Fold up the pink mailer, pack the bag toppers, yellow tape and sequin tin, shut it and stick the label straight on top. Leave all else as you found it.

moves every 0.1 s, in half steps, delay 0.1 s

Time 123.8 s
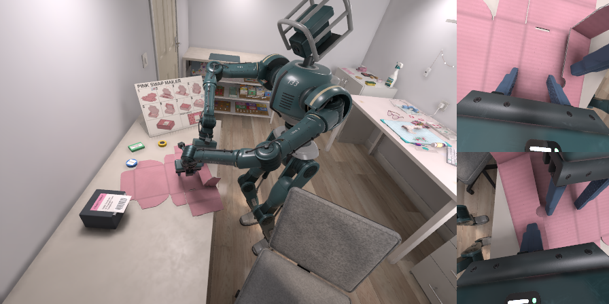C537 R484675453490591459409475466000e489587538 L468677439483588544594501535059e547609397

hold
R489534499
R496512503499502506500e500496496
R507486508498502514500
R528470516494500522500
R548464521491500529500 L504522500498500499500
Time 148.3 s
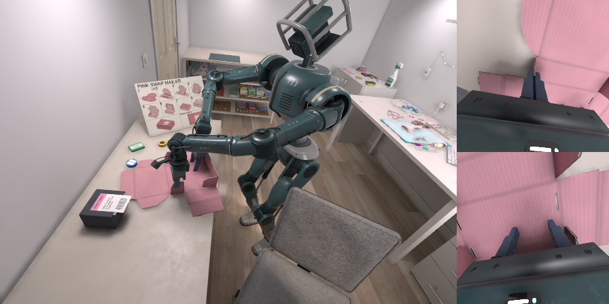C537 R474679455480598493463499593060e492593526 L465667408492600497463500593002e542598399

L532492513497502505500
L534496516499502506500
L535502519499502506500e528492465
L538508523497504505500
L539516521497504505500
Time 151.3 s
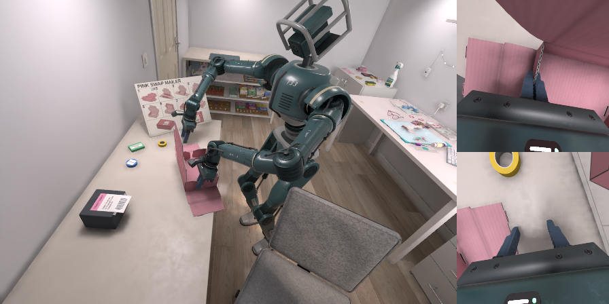C537 R452679510476597491464500593056e493588573 L484675416467593487463500593002e560602380

hold
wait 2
R505510494
R511506487500498500500
R514504480
R516504476
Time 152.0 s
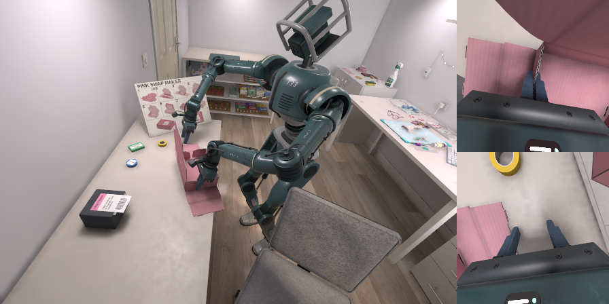C537 R452679510475596491464499593055e493588573 L485675416467593487463500593002e560602380

R510496483
R506486487
R502476487493500497500
R502474486486500493500
R507476481476500491500
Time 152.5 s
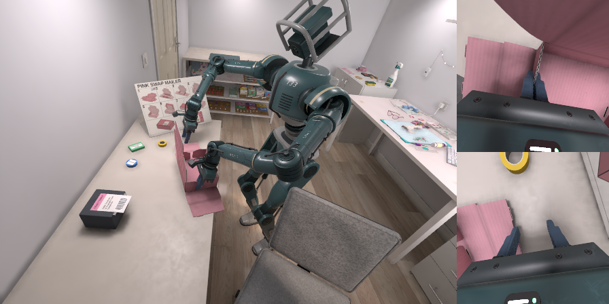C537 R454676507477597489463502593055e493587572 L484675415467594487463500593003e560602380

R510478474468500487500 L502508505
R515482465461498484500
R515484454457498484500
R515486445455500483500
R517488437453500482500
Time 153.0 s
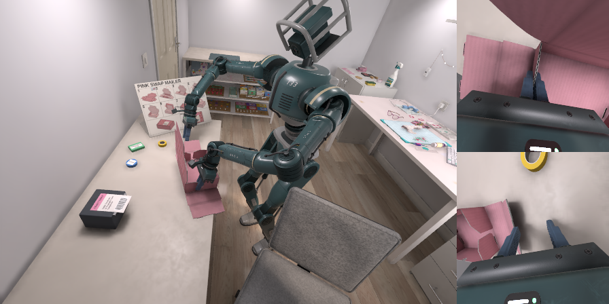C537 R457671500489590458465536587056e497589581 L485676415468594486462501592003e560602380

R518490435455500483500e507538499
R517488437457500484500
R515486436461500484500 L501506507501504498500
R516488439468502487500
R516490439475502492500
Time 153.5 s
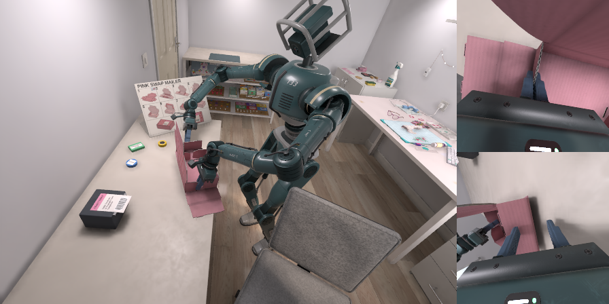C537 R461668484502569427474570566056e499601581 L485676415468594487462500593003e560602380

R516492439484504497500
R514490442493504501500
R513488444501504503500e478478467
R511490450510506507500
R509494458518506513500
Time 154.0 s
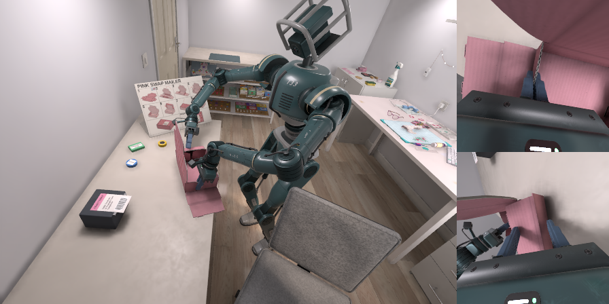C537 R465665468499562422476576560056e497604574 L485676415467594486462500593003e560602380

R507500472519506516500
R502504486517508515500e477432451
R502506492515508514494e486454460
R502512496518508518500e495494482
R499516497518510522500e502530496
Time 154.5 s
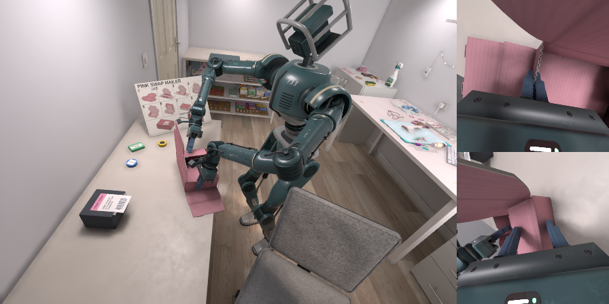C537 R467665462485573433470561573051e490587562 L485676415467594487463500593003e560602380

R497520501519512525491e504544495
R496522503523512531500
R497528501523512535500
R497534501521514539500
R497534501519512540500
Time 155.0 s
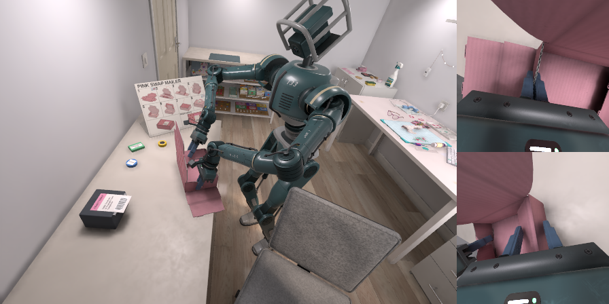C537 R466670463457576451465536586042e491596559 L485676415467594487463500593003e560602380

R498530499518508531500
R499530502519504520500
R499528502523502513500e501508456
R499526502527500508500e499498451
R501528498527502508500e502502450
